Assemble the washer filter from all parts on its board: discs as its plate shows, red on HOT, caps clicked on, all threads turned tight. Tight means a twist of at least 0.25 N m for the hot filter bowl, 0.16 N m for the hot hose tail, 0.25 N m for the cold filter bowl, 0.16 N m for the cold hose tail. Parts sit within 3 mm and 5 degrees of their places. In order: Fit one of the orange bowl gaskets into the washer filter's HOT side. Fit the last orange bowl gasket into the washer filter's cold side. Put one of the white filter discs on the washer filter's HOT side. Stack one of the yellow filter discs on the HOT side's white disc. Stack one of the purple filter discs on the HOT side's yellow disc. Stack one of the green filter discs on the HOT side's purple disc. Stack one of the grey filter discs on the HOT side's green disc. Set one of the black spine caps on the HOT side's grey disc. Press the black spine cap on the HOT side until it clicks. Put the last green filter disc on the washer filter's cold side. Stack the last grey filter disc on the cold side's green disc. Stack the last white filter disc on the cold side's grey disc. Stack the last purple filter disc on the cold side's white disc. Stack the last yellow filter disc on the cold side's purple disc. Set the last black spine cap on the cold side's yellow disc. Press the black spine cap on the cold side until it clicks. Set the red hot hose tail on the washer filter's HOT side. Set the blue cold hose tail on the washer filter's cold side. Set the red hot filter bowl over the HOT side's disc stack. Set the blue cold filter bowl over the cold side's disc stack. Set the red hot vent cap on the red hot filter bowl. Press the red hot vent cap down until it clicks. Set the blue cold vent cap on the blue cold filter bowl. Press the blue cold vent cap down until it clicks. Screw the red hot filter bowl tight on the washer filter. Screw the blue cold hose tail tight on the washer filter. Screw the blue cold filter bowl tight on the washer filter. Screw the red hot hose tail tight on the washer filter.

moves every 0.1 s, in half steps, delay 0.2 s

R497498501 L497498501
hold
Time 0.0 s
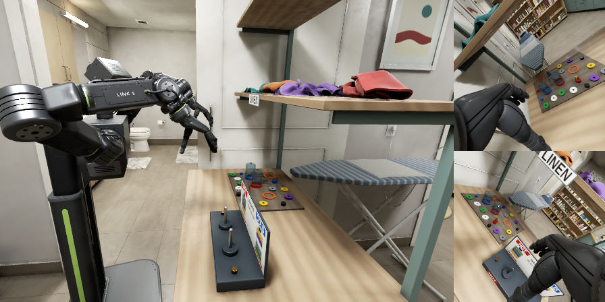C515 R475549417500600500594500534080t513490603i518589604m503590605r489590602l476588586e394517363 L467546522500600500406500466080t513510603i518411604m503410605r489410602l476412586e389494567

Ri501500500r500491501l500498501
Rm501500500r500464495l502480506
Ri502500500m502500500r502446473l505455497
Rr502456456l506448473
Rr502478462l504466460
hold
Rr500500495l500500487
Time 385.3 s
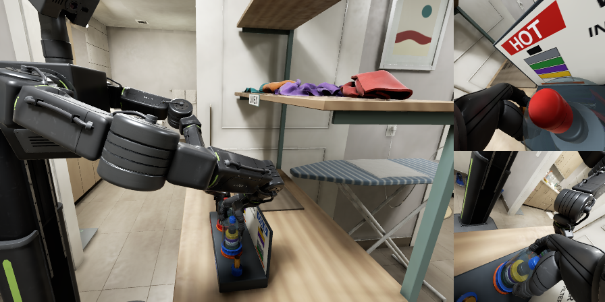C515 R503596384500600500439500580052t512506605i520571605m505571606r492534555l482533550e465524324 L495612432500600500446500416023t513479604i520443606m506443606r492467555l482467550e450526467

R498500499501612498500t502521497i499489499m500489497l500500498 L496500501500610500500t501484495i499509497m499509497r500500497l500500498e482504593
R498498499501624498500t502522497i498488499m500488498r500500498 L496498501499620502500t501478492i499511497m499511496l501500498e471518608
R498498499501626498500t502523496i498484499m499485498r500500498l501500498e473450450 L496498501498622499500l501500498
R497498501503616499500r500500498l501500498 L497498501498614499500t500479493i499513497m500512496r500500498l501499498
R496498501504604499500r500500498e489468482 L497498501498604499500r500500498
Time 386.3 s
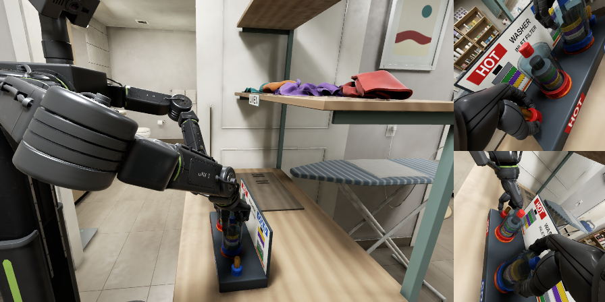C515 R502596384498600499566502575049t510509604i520571605m505571605r492534550l482533545e454520307 L495612432500600501407499537019t513477604i520446605m505445605r492467550l482467545e445521493

R500498500501572496500 L499496502498566499500
R498498499501564498500e508522513 L500496500498560499500e522460444
R498496499499550497500 L499496502500548500500t501478492i499510497r500499499l500499499
R497498501499532497500t502525496i498486499m500487498r500501499l500501499e511510517 Le508492477
hold
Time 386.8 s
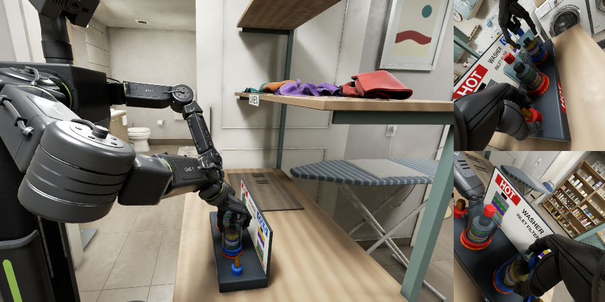C515 R503596384499600501596500527049t513508605i520570605m505570605r492534548l482534543e455527310 L495612432501600499440501580019t514478604i520447605m505446605r492467549l482467544e449511485

hold
R497498501500502500500 Lt500477492m500509496r500499499l500499500
Rm500487497r499501500
L497498501500500500500
Rt501519498i499490499m500490498r500501500 Lt499482495i498507498m500508497
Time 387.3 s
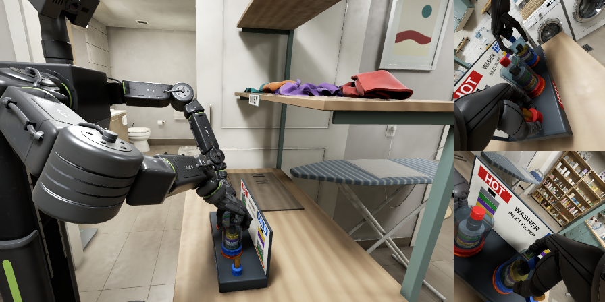C515 R503596384500600500599500517049t513508605i520570606m505570606r492535547l482535542e456527311 L495612432500600500448500585019t514478604i520447605m505446605r492465547l482465543e449511484

R498498499500496500500t500506500i500497500m500497500r501500500 L497498501500498500500t500494498i499503499m500503499
R498498499500486500500t500499500i500501500m500501500r501499500 L497498501500488500500t500501500i500499500m499500500
R496498501500450500500t500499500i500501500m500501500r500499500 L497498501500450500500t500501500m500499500
R496500501497410501500t500499500i500502500m500502500 L498498499500410500500t500502500i500498500m500498500
R496500501500388500500t499498500i500502500m500502500 L498498499500390500500t500502500i500498500m500498500e486538533
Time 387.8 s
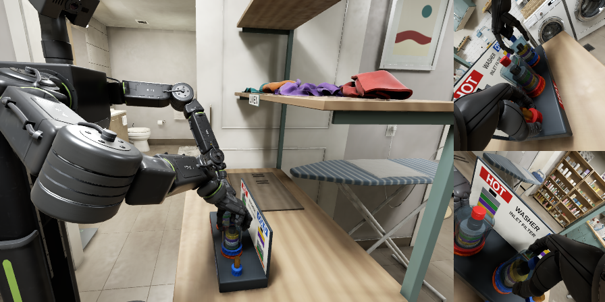C515 R503596384500600500597500525053t514506605i520572606m505571606r492535547l482535542e455527310 L496612432500600500442500581022t513480604i520445605m505444605r492465547l482465543e449511485

R496498501502384501500t500495500i500505500m500505500r500500501l500500501e508438494 L496498501500388500500t501504500i500493500m500494500r500500501l500501501e480568540
R497496501503390499500t500493500i500509500m500508500l500499503 L492498504500392500500t500508500i500490500m500491500r500501503l500501503e475588536
R502494501503400499500m500508499r500499505l500498505 L494498506502400501500t500508500r500501506l501502504
R506492500501408496500i500502500m500504500r500499504l500499504 L494500506502406501500t500504500l500501503
R506494500503410499500t499500500m500500499l500500502 L497500503500408500500t499500500l501502503
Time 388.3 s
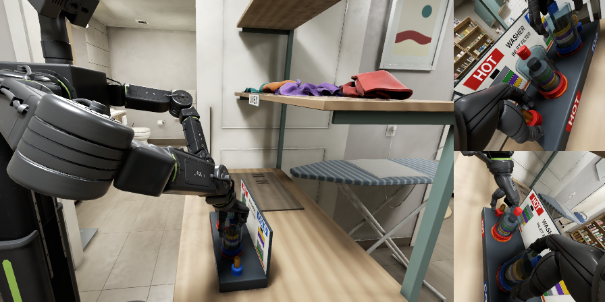C515 R502597383499600499548502588070t513499605i520582606m505581605r492534550l482533546e456516309 L496612432500600500401500515042t513489604i520435605m506435605r492466551l482467546e445522491

R501496503503394499500m500498500r499501503l500500501 L497500501500396500500t500498500r500500502e508546446
R497496503504374501500l500500501 L498500499500378500500l501501502e517536419
R494496506504360501500r500500503e544542575 L496500499500364500500r500500502e525516392
R494494506504358501500l500500501e553530592 L496500499503364499500e530488371
R495494507504392501500l501500501 L496496499503396499500e525476392
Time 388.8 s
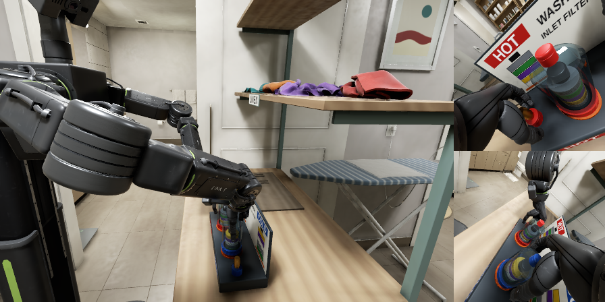C515 R503596383500600498482502598068t512499605i520580606m505580605r491534554l481533548e460522315 L495612433499600499414499449041t513488604i520434605m506434605r492466554l483468549e447530480

R496494505502436501500l501499502 L498494499503438497500l500499501
R495496502
Rl500500501
hold
hold
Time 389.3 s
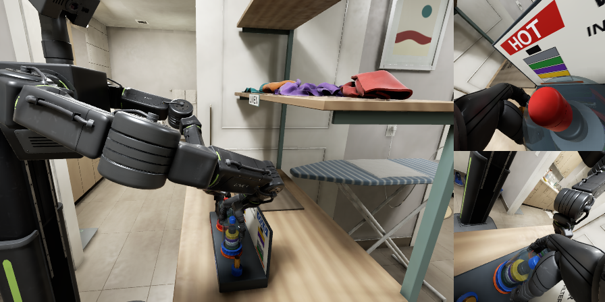C515 R503596384500600500439500579068t512499605i520580606m505580605r492534555l482533550e465524325 L495612432500600500446500416041t513488604i520434605m506434605r492466555l482467550e450527467

Rt500504500i500496500m500495500 Lt500495500i500505500m500505500
R499500502500498500500t500510500i500491500m500489500 Lt500489500i500511500m500511500
R497498501t500511500i500490500m500488500 Lt500488500i500512500m500512500
R497498501500504500500t500511500i500490500m500489500 L497500501500504500500i499506500m500505500
R497498501500530500500t500502500i500501500m500499500 L497500501500528500500t500496499i499502499m500502499
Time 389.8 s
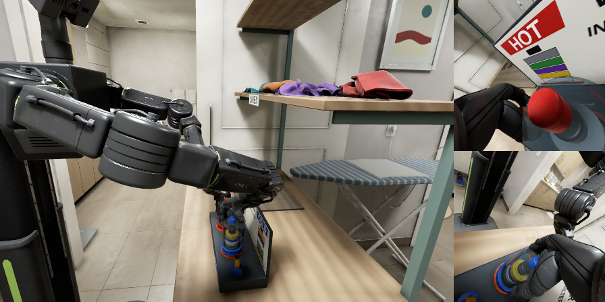C515 R503596384500600500438500579053t512506605i520572606m505572605r492534555l482533550e466524325 L495612432500600501446501416024t513479605i521443605m506442606r492466555l482467550e450527467

R498498499500560500500t501511500i499498500m500495499r500500498l500500498 L497500501500558500500t501488496i499505498m499506497r500500498l500500498
R498498499500592500500t502521498i499493500m500490498e467486438 L497500501500590500500t502480492i499510496m499510495e494484566
R498498499500612500500t502523497i499490499m500488497r500500497l501500498 L497498501499610502500t502480493r500500497e482502595
R497498501501622498500t502523496i499488499m500485497l501501498 L497498501497620501500t502479493i498512497m500511496l501500498e470520612
R497500501501624498500r500500498 L497496501498622499500t501479493r500500498
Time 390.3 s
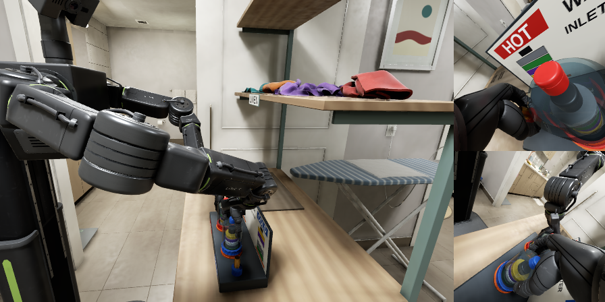C515 R503596383500600499475501597050t513509605i520572606m505572605r492534553l482533548e461522317 L495612432500600501418500443020t513477604i520444604m505444604r492466553l482467548e449525475

R497498501503614499500r500500498l500500498 L497496501499612497500r500500498l501500498
R496498501504600499500t500522496r500500498l500500498e493458485 L497498501499598497500r500500498l500500498
R495498502504588499500e485500482 L497498501500588500500
R493500502502594501500r500500498l500500498 L497498501499592502500r499500498l500500498e495468528
R497498501500608500500 L496498501499606502500
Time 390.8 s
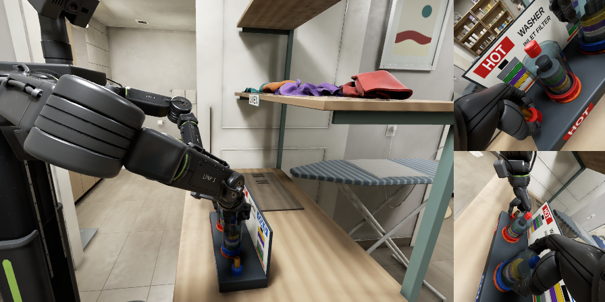C515 R503596383500600499548501588050t513509605i521571606m506571605r492534550l482534545e457514310 L495612432500600500401500515020t513477604i520444605m505445605r492466550l483467545e445524491

R500498500501608496500 L497498501498602499500
R502496501502594494500t504522496r500501499l500501499 L497498501498588499500r500499499l500499499
R501496498501576496500 L498496499498570499500
R500496500501566498500 L500496500498562499500
R500498500500556500500r499501499l500501499 L498496499500552500500e520470448
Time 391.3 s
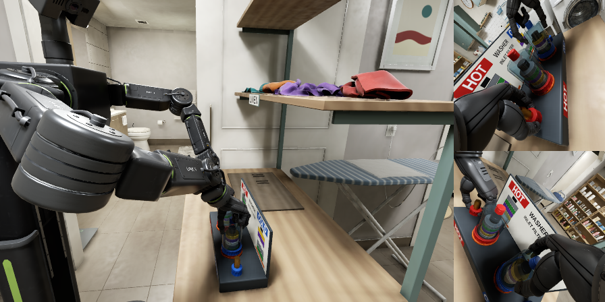C515 R502596384500600500591500541050t512509604i520571606m505571605r492534548l482534544e454524308 L495612432500600500429500571020t512477604i519445605m505445605r492466548l482466544e447514489

R498496499501538498500e511514518 L497496501502536501500r500499499l500499499e509492475
hold
hold
R498496499498502499500t502524496m499487497r500501499
hold
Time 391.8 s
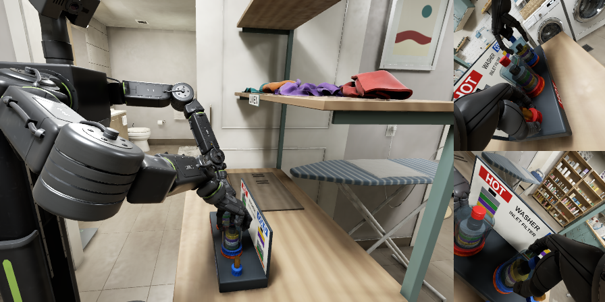C515 R503596384500600501599500517050t513508604i520570606m505570605r491535548l482535543e456527311 L495612432500600500448500586020t513477604i519445605m505445605r492465547l482465543e449511484

hold
R497496501500496500500t500522497i499491499m500488498 L497498501500496500500t500480493i499510497m500509497r500499500
R497498501500486500500t500510499i499496500m500495499 L497498501500486500500t500491498i500504499m500504499
R497498501500450500500t500499500i500501500m500501500 L498498499500450500500t500501500i500499500m500499500r500501500
R496498501499410502500t500499500e488464475 L498498499499412497500r500501500e493514521
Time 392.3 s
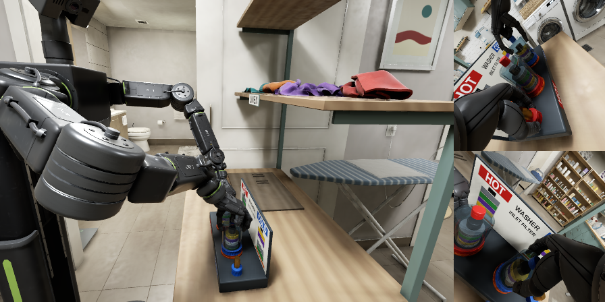C515 R503596384500600500598500519050t514508604i520571606m505571605r491536547l482535543e456526311 L495612432500600500446500584020t512477604i520445605m505445605r492464547l482465543e449511484

R496498501500388500500t500499500i500502500m500502500 L498498499501392498500t501501500i499498500m500498500e486542533
R496498501502386501500t500498500i500502500m500502500 L496498501500390500500t501500500i500497500m500497500e479570542
R497498501503392499500t500496500i500503500m500503500e523430514 L493500502501396503500t502501500i500496500m500496500e475586536
R501496498503404499500t499492500i500508500m501508500r500499504l500499503 L492500504501402503500t503506500i500492500m500492500r500500503l500500502
R505494498501412496500i500507500m501508500r500499503e520484522 L494500504500408500500t502507499i500493500m500493500r500501503l500501503
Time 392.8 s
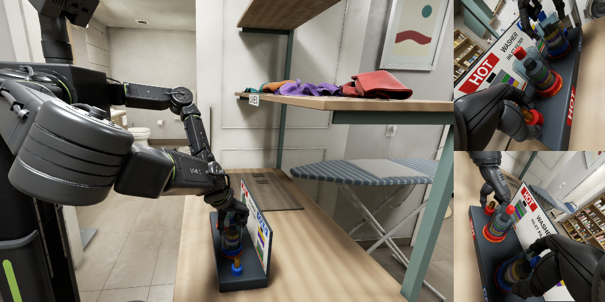C515 R502597384498600499565502576058t514505604i520575606m504575605r491536547l482535543e455518308 L496612432500600500406500535028t511482605i519441605m505441605r492465547l482465543e446519490

R504494499501416496500t499496500i500503500m501504500r500498506l501498505 L496500505500414500500t501505500r500501506l500502505
R499496502502404501500r500499503l500499502 L497500501501404498500t500502500l500501503
R497496503502382501500m500498500l501498503 L498500499500386500500m500499500e514538429
R496496505504364501500r500500502 L496500501502370501500r500500503l501500503e523520402
R495496507504356501500t500501500l501499502 L496500501502360501500e531490373
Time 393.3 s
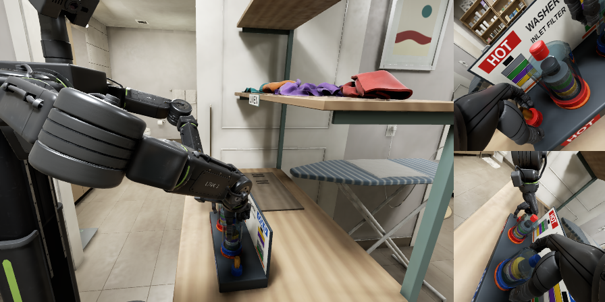C515 R503597383500600497507503600069t513498604i520580606m506581605r492534552l482533547e458519312 L495612432500600500404500470041t513488604i520434605m505434605r492466553l482467547e446529485

R495494507504380501500 L496496499503384499500e528474383
R494494504503424503500r500500502 L498494499503426497500t500499500
Rl500501501
R495496502500488500500
hold
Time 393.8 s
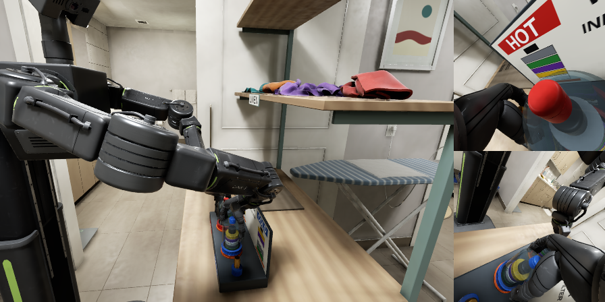C515 R503596383499600501440499580068t513499604i520580606m505580605r492534555l482532549e465524324 L495612432500600500445500416041t513488604i520434605m505434605r492466556l482467550e450527468

hold
Rt500503500i500498500m500497500 Lt500497500i500503500m500503500
R498500499498498499500t500509500i500492500m500491500 L497500501500498500500t500491500i500509500m500509500
Rt499512500i500489500m500488500 L497498501t500488500i500512500m500512500
R497498501498504499500t499512500i500490500m500488500 L497498501498504499500t500489500i500511500m500511500
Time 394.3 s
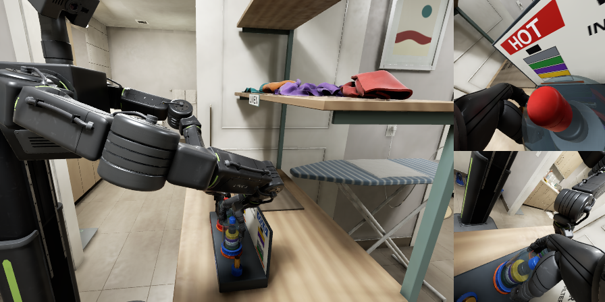C515 R503596384500600500439500579062t513502605i520577606m505577605r492534556l482533550e465524325 L495612432500600501446501416035t513485605i520437605m505437605r492466556l482467550e450527467

R497498501500530500500t499500500i500495500m500500499 L497498501498530499500t500495499i500502499m500502499r500500499
R497498501500560500500t501508500i499498500m500497499r500500499l500500499e480490459 L497498501500560500500t501487496i499505498m500504497r500500498l500500498
R498498499500592500500t502518498i499495499m500492498r500500497l500500498 L497500501500590500500t502479492i499509496m500508495r500500497e495484564
R498498499500612500500t503526496i498491499m499488498 L497498501500610500500t501478492i499511497m500509496e484500590
R497498501501622498500t502524496i499489499l501500498 L497498501499620502500i499512497m500510497r500500498l500500498e468522612
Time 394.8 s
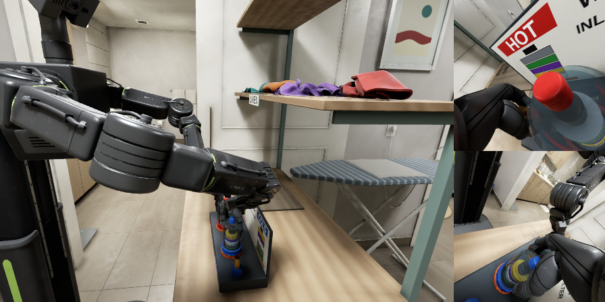C515 R503596383500600499460501592051t513508605i520572606m505572605r492534555l482533549e463523320 L495612432500600501427500431020t513477604i519444605m505444604r492466554l482467549e450525472

R497498501501624498500t502524495i499486499m500485497r500500498l501501498 L497496501500622500500r500500498
R497498501503614499500t501524496r500500498 L499496502498612499500t502479493r500500498l500500498
R495498502504602499500r500500498l500500498e489466482 L498498499499600497500r500500498l500500498
R495498502504590499500r500500498l500500498e482508479 L498498499498590499500
R495500502502596501500 L498498499500596500500r500500498l500499498e495468528
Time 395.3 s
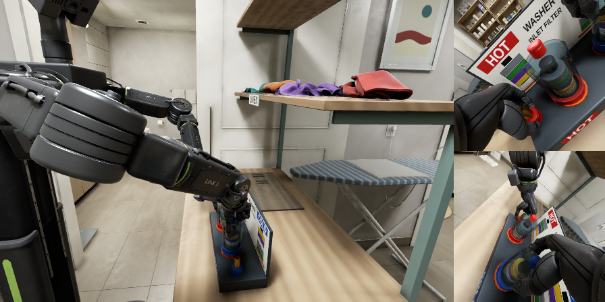C515 R503596383500600498538502593050t514509605i521572605m506572605r492534551l483534546e458514310 L495612433500600501400500503019t513477604i520444605m505445605r492466551l482467546e445525490

R497498501503610499500i498488499m499486498r500500498l500500498 L496498499499606502500
R500498500501608496500 L496498499498602499500
R503496499502594494500 L496498499498586499500t503478492r499499498l500499499
R503496499501576496500t505524495r500501499l500501499 L498496499498570499500
R501498498501566498500e508522513 L499496497498562499500e525456441
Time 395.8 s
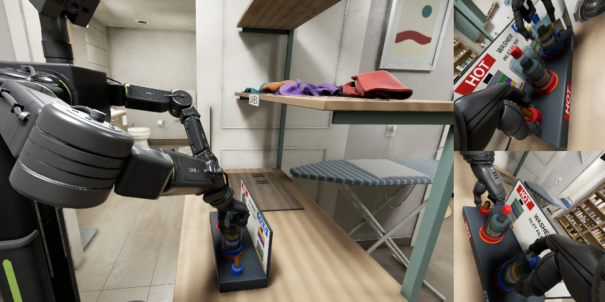C515 R502596384499600500587501549050t512509605i520571605m505572605r492534549l482534544e454523308 L495613432500600500423500564019t512477604i520445605m505445605r492466549l482466544e446516491

R500498500501554498500e513514517 L498496499500552500500e517476457
R498498499499536497500
Rt500526495r500501499 L496498501501518503500m500508497r500499499l500500499
hold
hold
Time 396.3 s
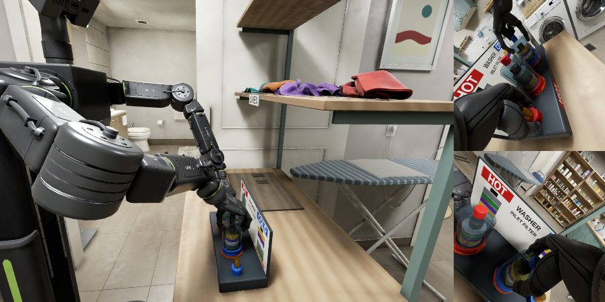C515 R503597384500600500598500518050t514508604i520571605m505571605r492535548l482535543e456526311 L496612432500600500448500585019t513477604i520445605m505446605r491465547l482465543e449511484

R498496499500500500500
hold
hold
R498498499500496500500t500522497i499490499m500489498r499501499 L496498499500496500500t502481494i498509497m500507497r500499500
R498498499500486500500t500509500i499496500m500495500r500501500 L496498499500486500500t501492498i499504499m500503499
R498498499500448500500t500499500i500501500m500501500r500499500 L496498499500448500500t500501500i500499500m500499500r500501500
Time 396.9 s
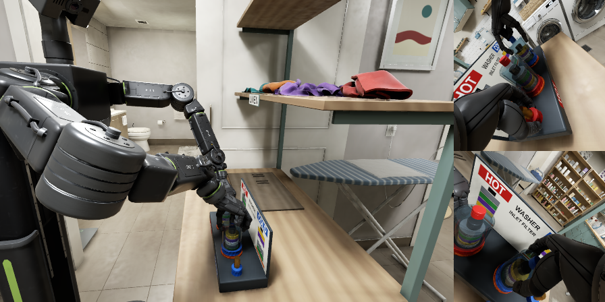C515 R503597384500600500599500517050t514508604i520571605m505571605r492536547l482535543e456526311 L496612433500600500448500586019t514477604i520445605m505446605r491464547l481465542e449511484

R498498499499410502500t500499500r500499500 L499498497500408500500t500501500m500499500r500501500
R496498499500388500500t500499500i500502500m500502500 L496498499500388500500t501501500i500498500m500498500e486542535
R496498501502384501500t499498500i500502500m500502500e506442494 L496498501500386500500t501501500i500497500m500498500e477572543
R497498501503390499500t500496500i500504500m500504500r500500501 L495498502502392501500t502502500i500495500m500495500e476586532
R502496501503400499500t499492500i500508500m501509500r500499503l501498502 L495498507502400501500t501507500i500491500m500491500r500501503l500500502
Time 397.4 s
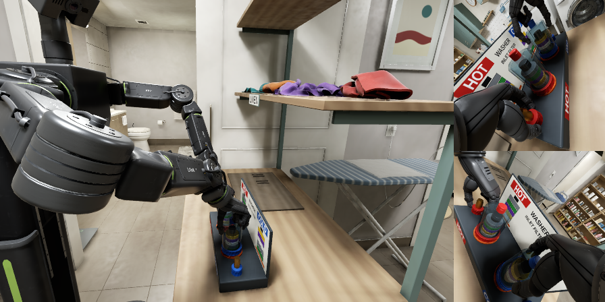C515 R502597383498600499576502565056t514506605i520575605m504574605r492535547l482535543e454521308 L496612432500600499412500548026t513481605i520443605m505443605r492465547l481465542e447516489

R504494499501408496500i500508500m501508500l500499504e517490519 L495500507502406501500t500507500l501502503
R504494501503412497500t499496500i500503500m501505500r500499506 L496498505500408500500t499504500r500501506l500501504
R499496502503398499500i500498500m500499500l500500502 L497500501501398498500
R497496503504378501500m500497500l500500501 L498500499501380498500l501502503e514538424
R496496505504362501500r500500502l500500501 L496500501501366498500r500500502l501501503e523520398
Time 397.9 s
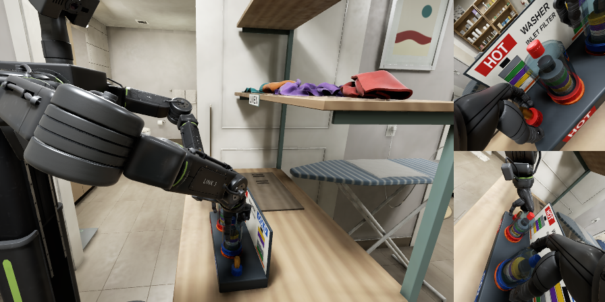C515 R503597383500600498520502598071t513498605i520581605m505582606r492534553l482533547e457518311 L495612432499600500401499484041t513488605i520434605m505434605r492466552l481466546e445528488

R495494507504356501500 L496500501502360501500r500500502e532484371
R495494507504388501500r500500501l500500501 L496498501503390499500e526472388
R496494505502432501500l501499502 L498494499r500500501l500500501
R495496502 Lr500500501l500500501
Rl500500501
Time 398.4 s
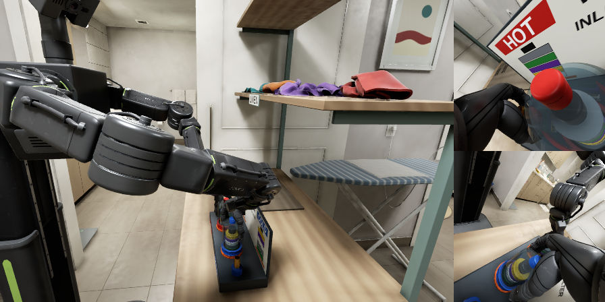C515 R503596383500600501442500581069t513498605i520579605m505580606r492534555l482533548e465525324 L495613432500600500443500418041t512487605i520434605m505434605r492466555l482467549e450527468

Rl500500501 L497496501500496500500
L497498501
hold
Rt500504500i500496500m500496500 Lt500495500i500504500m500504500
R497498501500498500500t500510500i500490500m500490500 Lt500490500i500510500m500510500
